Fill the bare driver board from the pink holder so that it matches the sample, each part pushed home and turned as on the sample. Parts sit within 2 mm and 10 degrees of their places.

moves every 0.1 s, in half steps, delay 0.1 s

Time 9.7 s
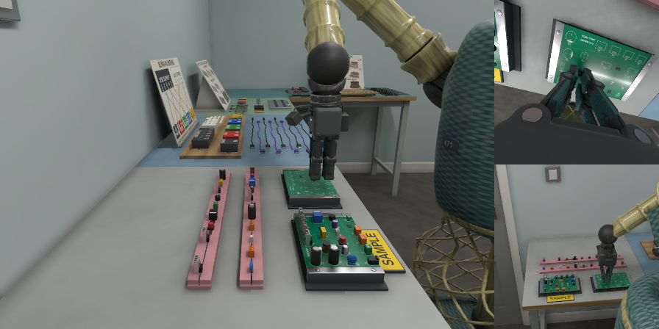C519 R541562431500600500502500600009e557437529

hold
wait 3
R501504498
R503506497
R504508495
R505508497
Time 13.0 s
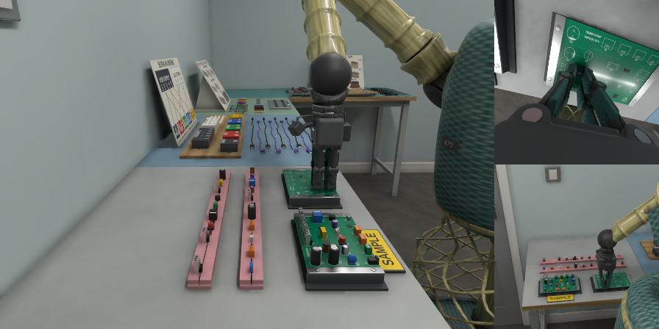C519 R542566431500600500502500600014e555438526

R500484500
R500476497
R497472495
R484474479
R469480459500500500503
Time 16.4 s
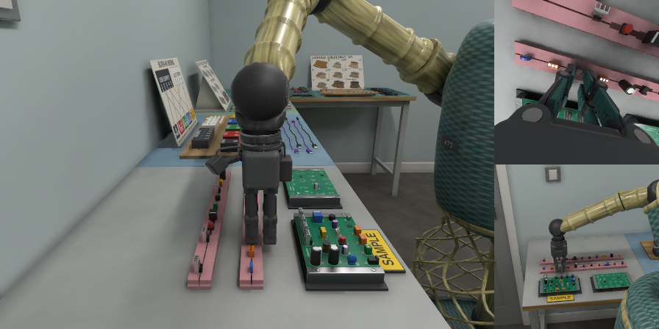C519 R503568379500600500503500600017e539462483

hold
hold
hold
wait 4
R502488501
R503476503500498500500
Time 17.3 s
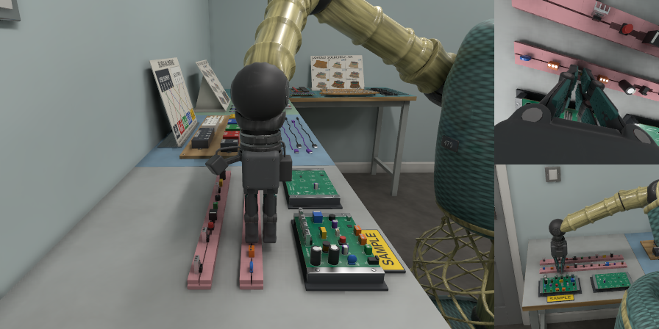C519 R503568379500600500503500600009e539461483

R506462508500488500500
R509456518500476500500
R513460529500460500500
R518470538501446498500
R523486548501434498500e494500560
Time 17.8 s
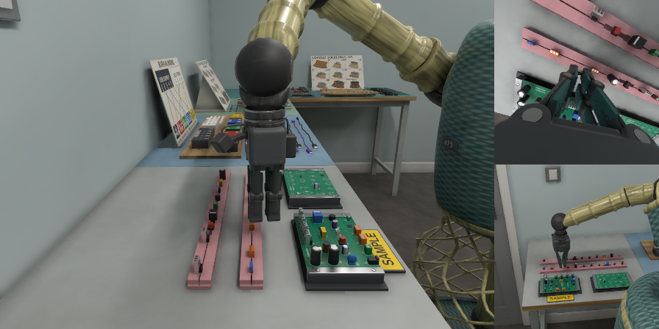C519 R506558384500600500480500598009e539458493

R528496554500422500500
R531500562500412500500
R533500569501406498500
R535502574501400498500
R538500573501394498500
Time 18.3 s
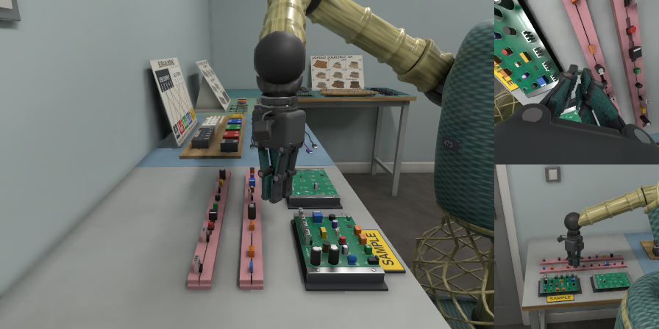C519 R514557401500600500415500553009e537462515

R538500576501390498500
R540502577501390498500
R538500576501392498500
R537500575501394498500
R535500571501400498500
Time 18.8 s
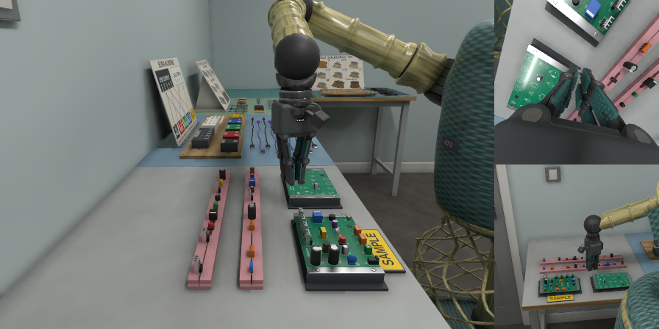C519 R524557422499600499411499455009e537471540

R533500567501406498500
R531502562501412498500
R528502554501422498500
R523504545501434498500
R519508537503446500500
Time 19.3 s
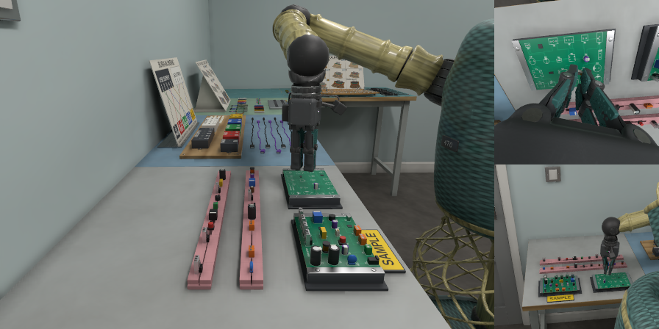C519 R532557439500600499472499404009e541478558

R512514526501462498500
R508518515500476500500
R505522507
R502520501
R500516500
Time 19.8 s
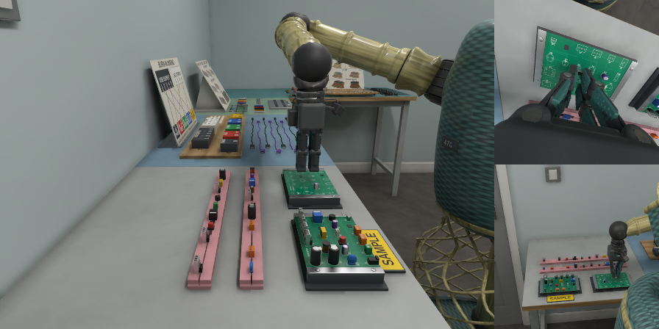C519 R535562444500600500498500400009e541482562

R500512500
hold
hold
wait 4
R500502500
R499504502
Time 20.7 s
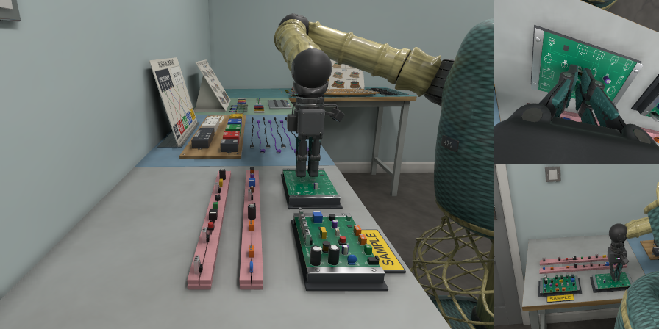C519 R535564444500600500498500400009e541483562

R499506502
R500506500e497510500
R501506498
R500508500
R500508500
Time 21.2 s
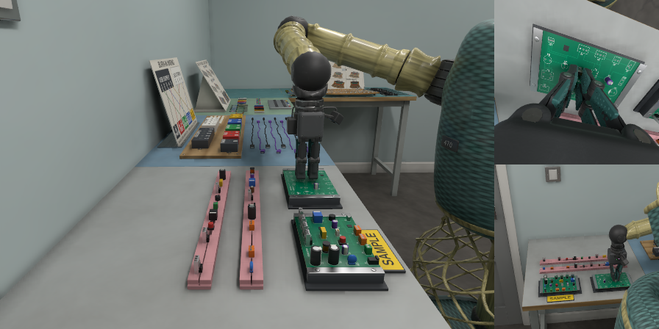C519 R534566445500600500498500400009e540485562

R500506500
R501504498
hold
hold
R500500500
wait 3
R500500500500500500510
R501502498500500500504
hold
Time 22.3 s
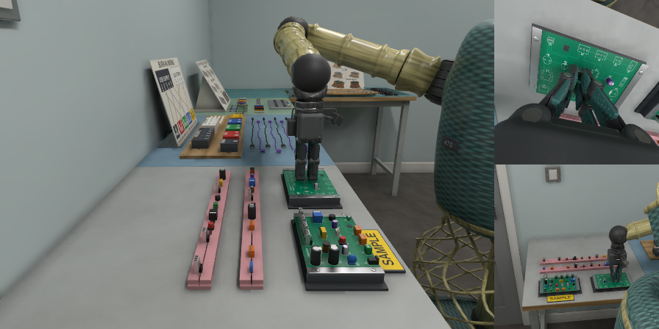C519 R534566445500600500498500400016e540485562

hold
R500500500
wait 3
R500492500
R500482500
R498474499
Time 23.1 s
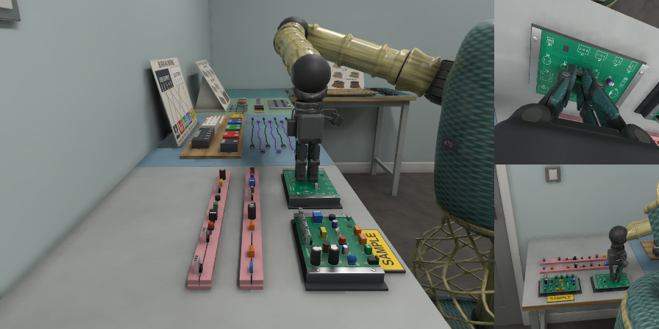C519 R534566445500600500498500400013e541484562

R497470495
R481474482
R466480466501498498504
R443490447
R427498431500500500500
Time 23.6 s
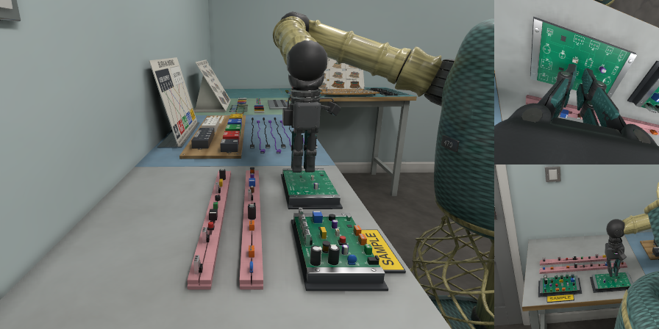C519 R529559439501600500499500400017e538481555

R413502417
R402500408
R395500402
R393502400e466524391
R396502403e472526390
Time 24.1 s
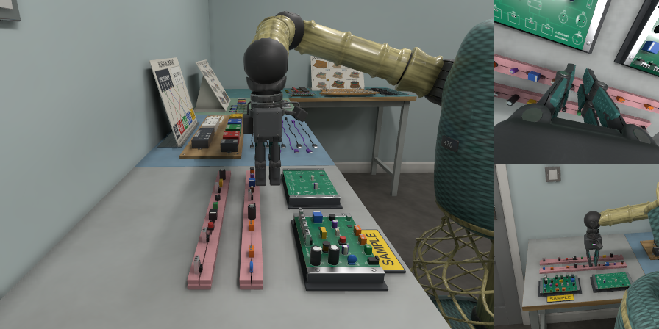C519 R503559415502600500498500400017e529485528

R402502408e479524391
R414504418499500504500
R427506431
R447510451
R466514469
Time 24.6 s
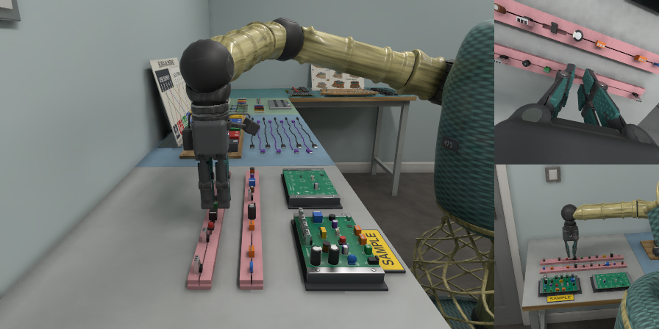C519 R480560393502600500498501400017e525492502

R483516486
R494516495
R500514500
R502508501
hold
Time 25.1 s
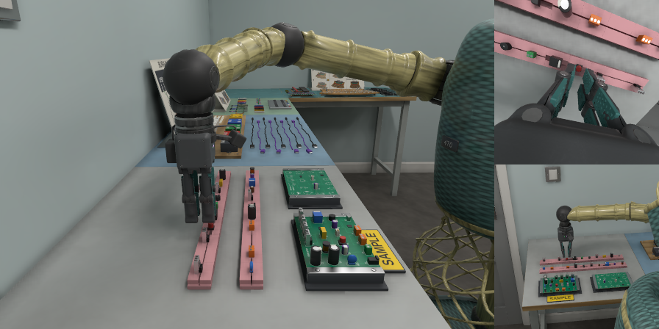C519 R477564391500600500498500400017e525494500

R500500500
hold
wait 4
R501504498
R503508500
R503512500
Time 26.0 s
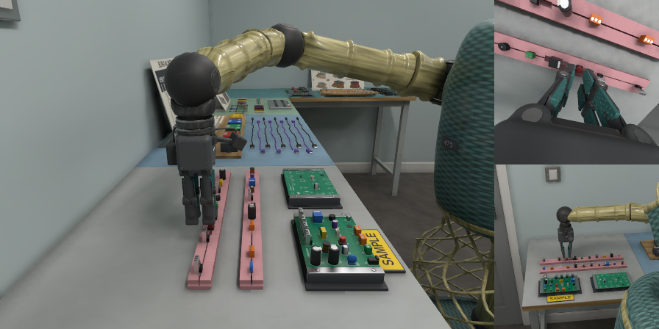C519 R477565391500600500498500400017e524494500

R500512500
R500510500
R500506500
hold
R500500500500500500483
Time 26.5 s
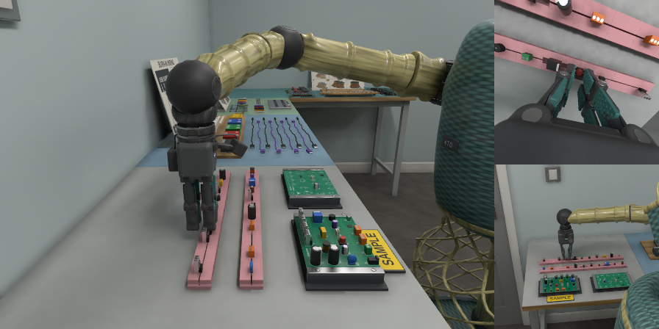C519 R477567391500600500498500400017e524496500

hold
hold
R501500498
hold
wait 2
R502488501
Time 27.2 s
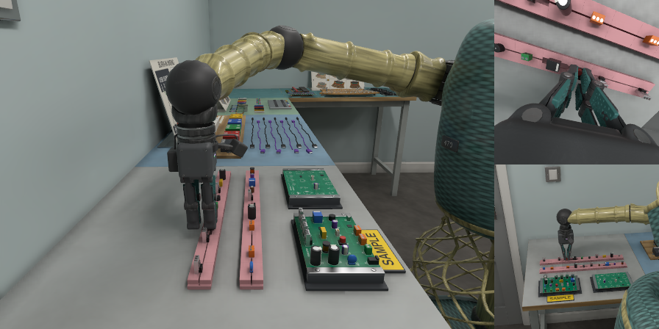C519 R477567391500600500498500400008e524496500

R505476504
R518462515
R535456529
R555460546
R573472559
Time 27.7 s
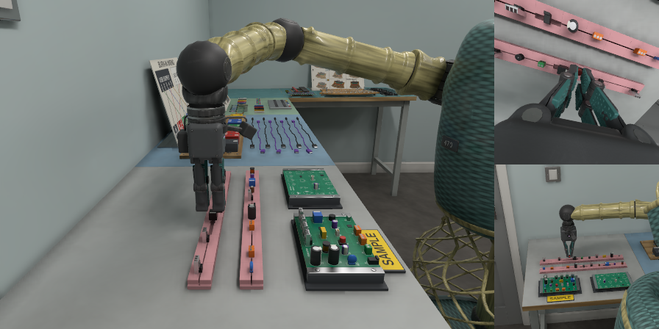C519 R485558397499600500498500400008e526489509

R589484571
R598494579
R604498584
R607500587
R606498586
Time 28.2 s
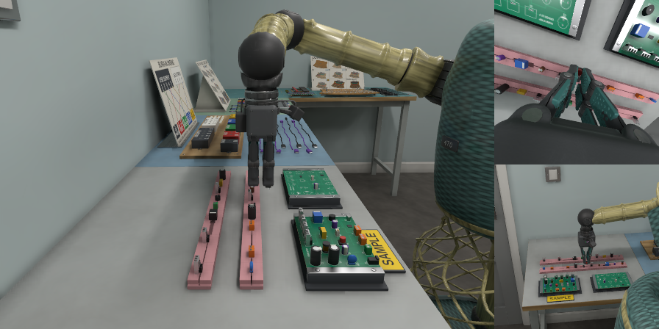C519 R511556418499600500498499400008e532482536

R601500579
R589504569
R573508559
R554514545
R534518528e507514529
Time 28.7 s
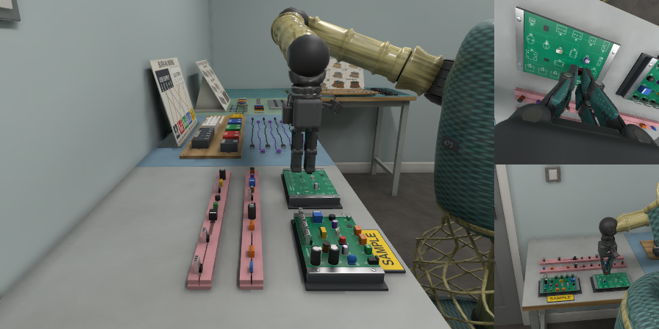C519 R533558436499600500498500400008e539479554

R517522511
R506522502
R503516500
R500510500
hold
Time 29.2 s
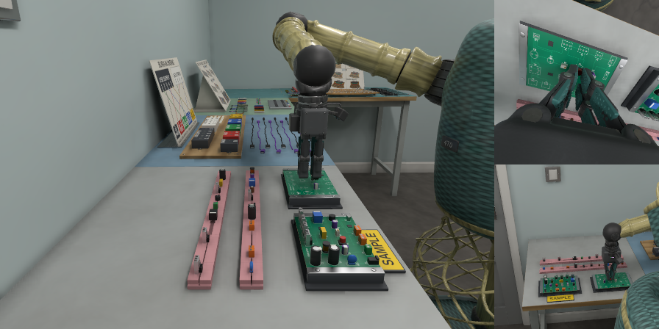C519 R535563438500600500498500400008e538482555

hold
hold
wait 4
R500504500500496500500
R500506500500494500500
R501508498
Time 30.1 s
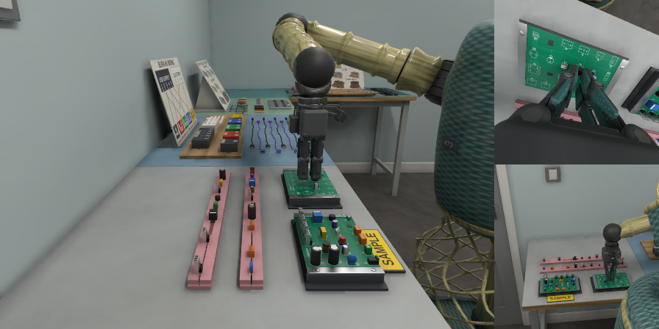C519 R535564438500600500501500400008e538483555

R501506498
R500506500
R500508500
R500508500
R500506500
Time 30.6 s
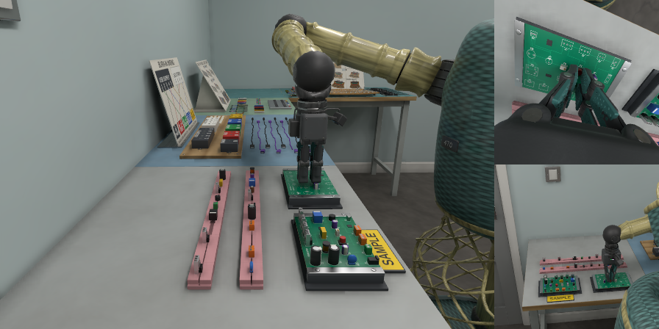C519 R535566438500600500501500400008e537484555

R500504500
hold
hold
R500500500
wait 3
R500500500500500500510
R500502500500500500505
hold
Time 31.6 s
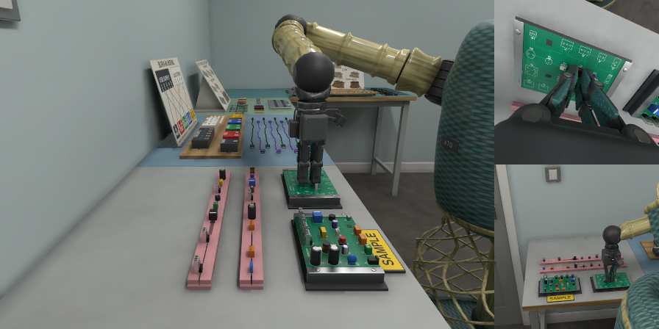C519 R535566438500600500501500400014e537484555

R501502498
hold
hold
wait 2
R500492500
R500484500
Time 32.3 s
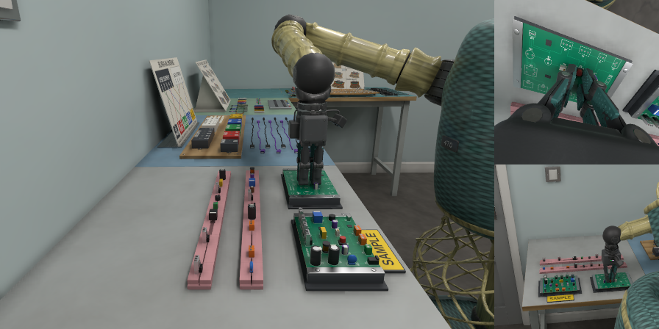C519 R535566438500600500501500400014e538484555

R500476500
R493472502
R470476511
R443484525500500500503
R417492537500502500500
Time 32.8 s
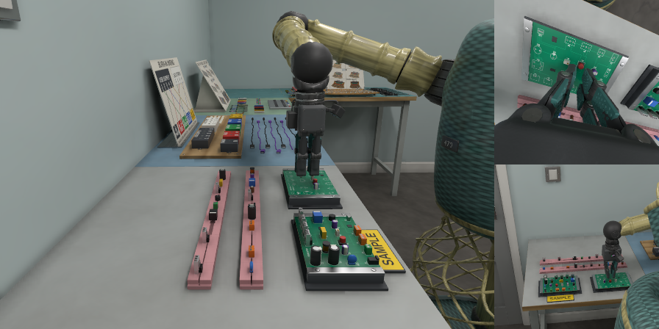C519 R530560439500600500501500400014e540482558

R398498545
R393502547500502500500
R398508545500504500500e502524520
R421512536e498524512
R445516525
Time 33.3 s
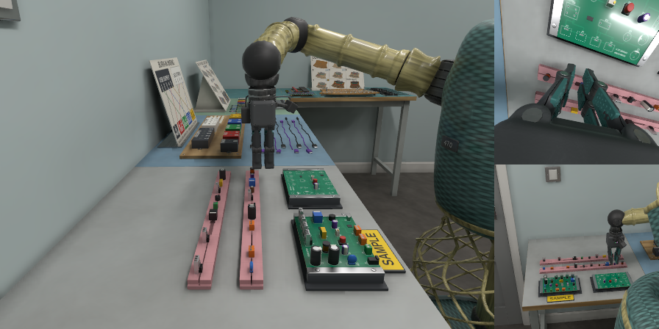C519 R503560451501600499498499400017e541487564

R473516511
R492514501
R501510498
R501506498
R500504500
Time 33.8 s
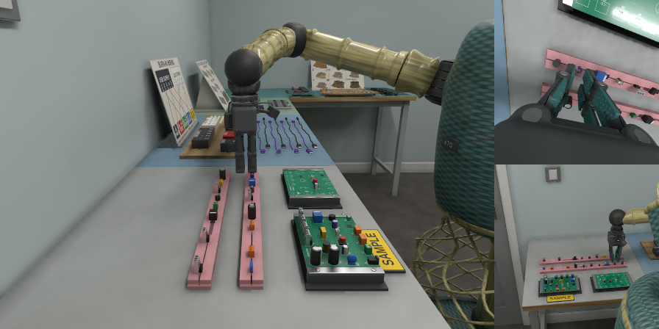C519 R498564453501600500498500400017e540489564

hold
hold
hold
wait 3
R503504497
R504510498
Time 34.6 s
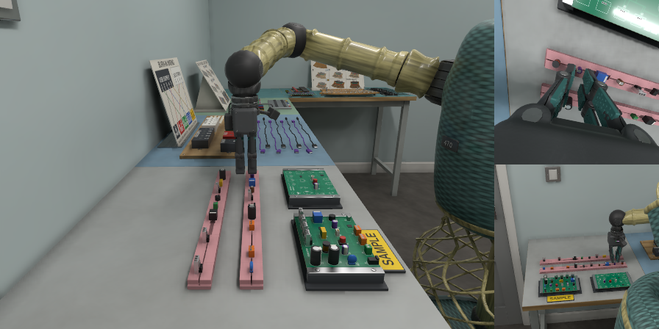C519 R498564453500600500498500400017e540490564

R504514498
R504514498
R503510497
R501508498
hold
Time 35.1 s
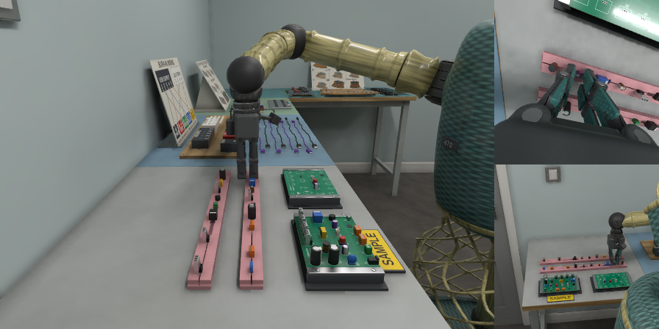C519 R499568453500600500498500400017e539491564

hold
R500498500500500500483
hold
hold
hold
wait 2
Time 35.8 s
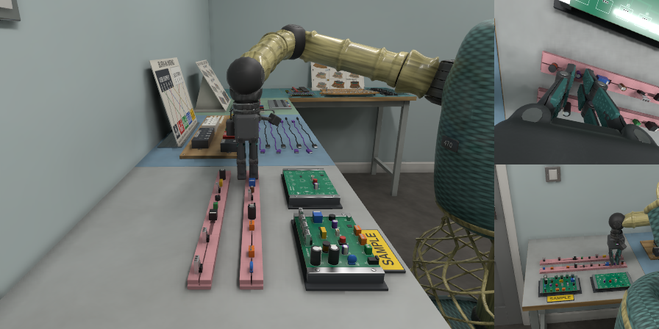C519 R499568453500600500498500400012e540491564

hold
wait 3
R501490498
R504476498500504500500
R516462500502520501500
R531456500502536501500
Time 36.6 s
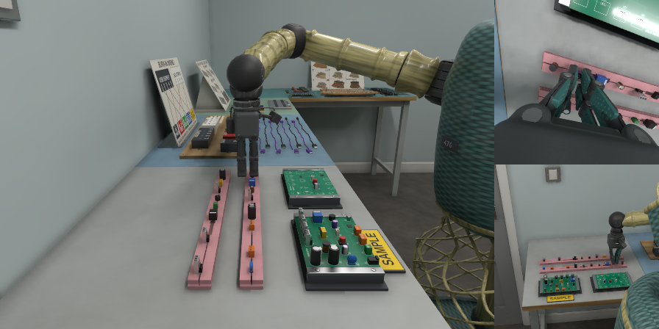C519 R500564453500600500495500400009e541488564

R550460500500556500500
R564470501498572499500
R572484501501582498500e520468514
R575494500501588498500
R577500499501588498500
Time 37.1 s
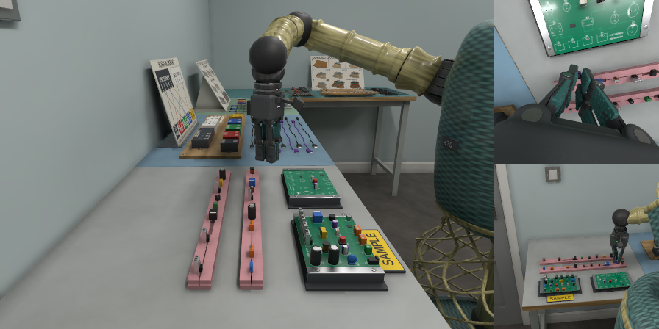C519 R516557453500600500437500422009e546478568

R575498500498586499500
R572502501498582499500
R567506501500578497500
R552510500501562498500e508482499
R535514498501542498500
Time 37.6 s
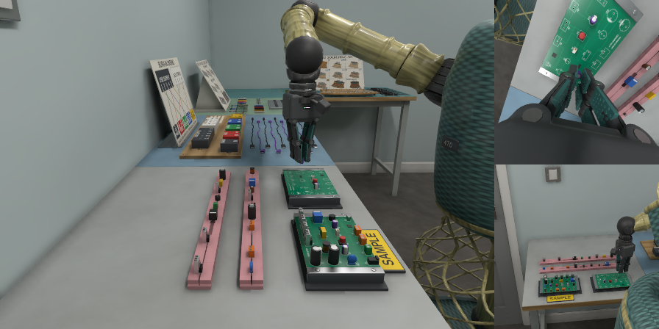C519 R535558454500600500401500488009e551469569

R521520499501524498500
R508522499500510500500
R501518498
R500512500
R500506500
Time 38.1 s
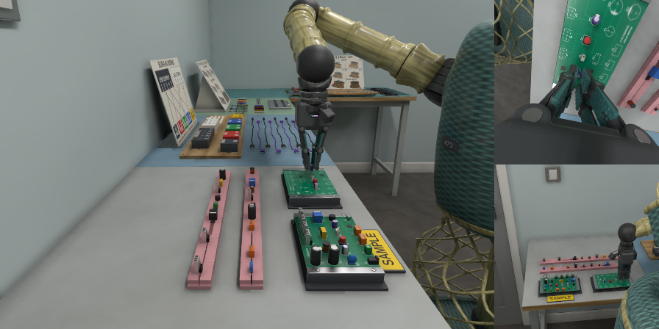C519 R539563454500600500400500503009e550470568

hold
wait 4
R500502500
R503506500
R503508500
R500506500
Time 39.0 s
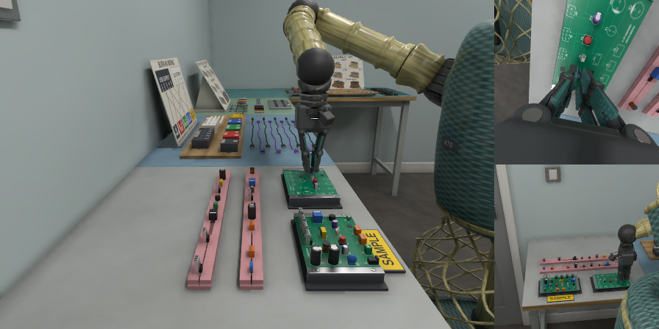C519 R539564454500600500400500503009e549471567

R500506500
R500508500
R501508498
R501508498
hold
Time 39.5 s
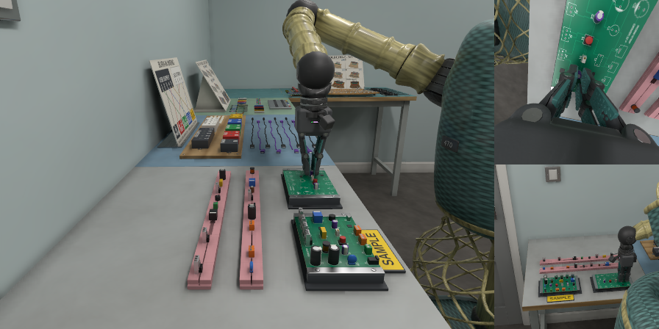C519 R539566454500600500400500503009e549471567

R500504500
hold
hold
R500500500
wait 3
R500500500500500500510
R500502500500500500505
hold
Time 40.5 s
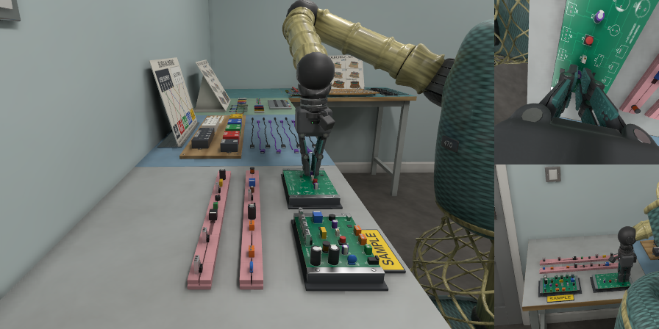C519 R539566454500600500400500503013e549471567

hold
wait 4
R501492498
R501484498
R498476499
R493472502
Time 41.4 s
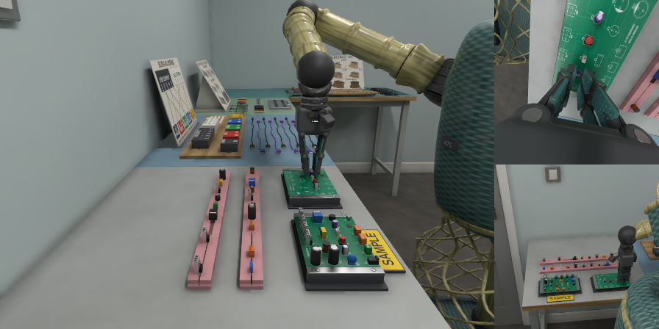C519 R539564454500600500400500503014e550470568

R470474511
R442482522500500500504
R413492532
R397498539500498500500
R393502541e497528519
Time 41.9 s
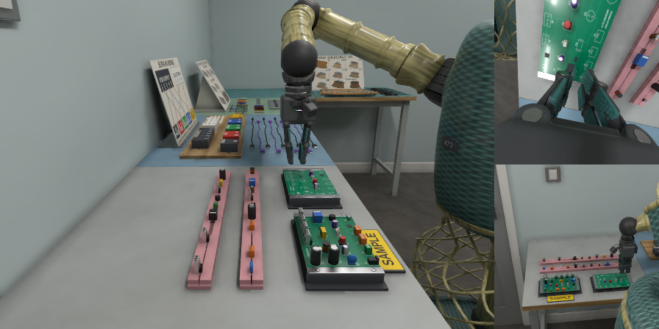C519 R524559459500600500400500503018e552472572

R397506539
R418512530
R444514521
R474512509
R493512502
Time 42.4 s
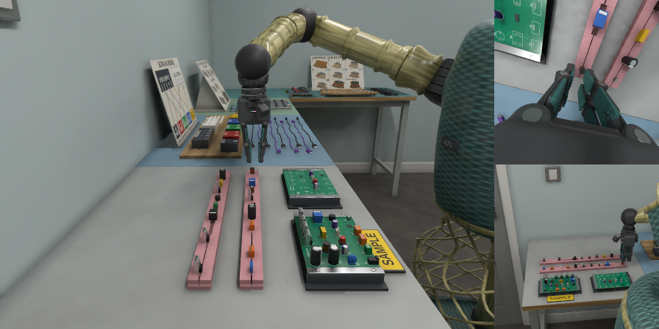C519 R502562467501600500400501502018e550477574

R500510500
R501506498
R501504498
hold
R500500500
